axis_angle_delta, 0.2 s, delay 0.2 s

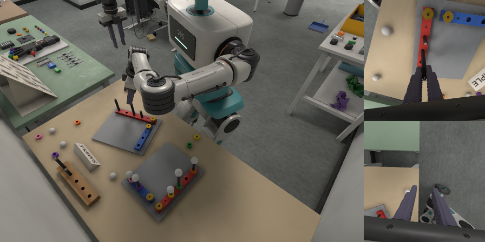R 308 -400 226, 0 0 -100, -97 -23 0, 35. L 384 -67 130, 26 -17 -95, 54 84 0, 10. Base. Camera 489 645 804, -30 -56 -77, -88 47 0

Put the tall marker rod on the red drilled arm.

right position: 0.0 0.0 0.0
left position: -0.1 0.0 -0.9; rotation: 0.73 0.66 0.15 0.4; gripper: 0.0
base: 0.0 0.0 0.0
